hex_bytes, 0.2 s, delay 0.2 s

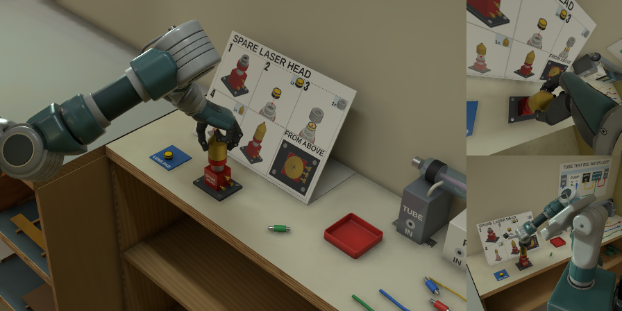R -26 1093 1528, 0 100 1, 97 0 23, 42, tips 15 18 124, 24 75 126, 6 75 126, -10 40 66, -22 39 59. Base. Camera 1222, 1 59 81, 100 -1 0

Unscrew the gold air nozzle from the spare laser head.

7F58008027F17ED401BF780F89A7AB7EF7A47DF7F87A57DE8008017F38028037F1800800800
